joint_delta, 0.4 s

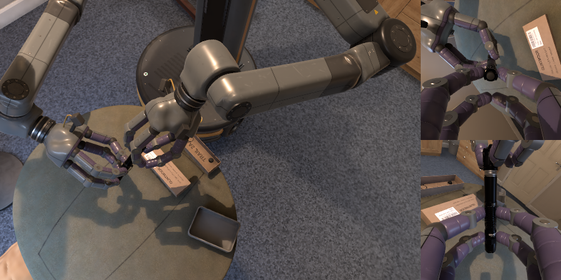R joints 50 -11 -34 51 85 -80 -18, 647 293 101, -31 88 -37, 74 46 48, 11, tips 23 -15 175, 22 15 175, -22 16 175, -22 -18 175. L joints -15 70 20 122 -112 66 170, 595 331 186, 59 -14 -79, -64 52 -57, 16, tips 22 17 176, 22 -18 176, -22 -6 173, -22 11 173. Torso joints 537. Camera 731 563 894, -35 -19 -92, -67 74 10

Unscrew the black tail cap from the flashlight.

R499500499502499501502489t500525488i499466481m501462478r501535482 L503513494497509495451506t500504500i500496500m500496501r500503501
